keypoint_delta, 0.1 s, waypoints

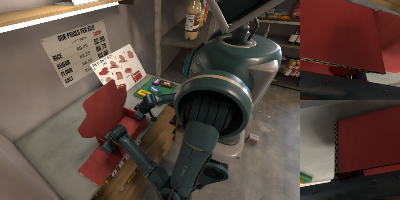R -117 670 604, -45 86 25, -48 1 -88, 9. L -249 678 408, -44 87 22, -47 -1 -88, 10. Base. Camera 698, -3 66 75, 100 5 0

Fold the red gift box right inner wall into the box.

R500503500493497494502497510 L491481527510516459545515520 B500500500
